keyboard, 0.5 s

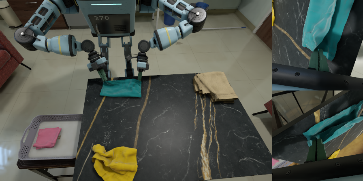R -187 673 570, 39 76 -53, 90 -43 4, 2. L 26 678 556, -12 79 -60, 0 60 80, 2. Base. Camera 1471, 1 81 58, 100 -1 0

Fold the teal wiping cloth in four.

R> f15 w19 k2 x1 L> f12 w17 k1 x2
